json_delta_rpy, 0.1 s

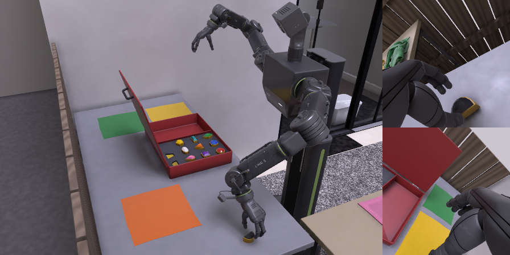R 353 -380 438, 0 0 -100, 100 0 0, 81, tips 13 -10 103, 18 89 104, 3 89 105, -11 90 102, -24 88 86. L 452 495 49, 0 0 -100, 41 -91 0, 40, tips 13 -13 105, 20 -65 105, 5 -65 105, -9 -34 56, -18 -33 50. Base. Camera 861 1223 951, -22 -83 -51, -96 27 -2

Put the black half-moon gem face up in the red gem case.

{"left": {"position": {"x": -0.3, "y": 0.0, "z": -3.7}, "grip": 0.50}}
